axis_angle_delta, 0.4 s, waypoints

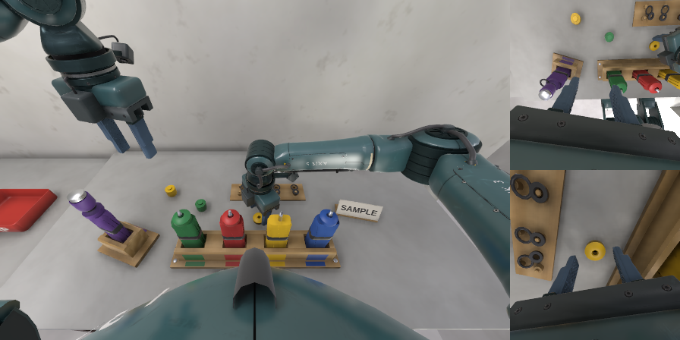R 401 -13 39, 0 0 -100, -87 -50 0, 56. L 380 220 292, 0 0 -100, -26 -97 0, 50. Base. Head 0 45. Camera 111 0 503, 71 0 -71, 0 -100 0

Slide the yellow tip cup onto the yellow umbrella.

right position: 0.0 0.0 -2.6; rotation: 0.56 -0.72 0.41 0.1; gripper: 1.6
base: 0.0 0.0 0.0
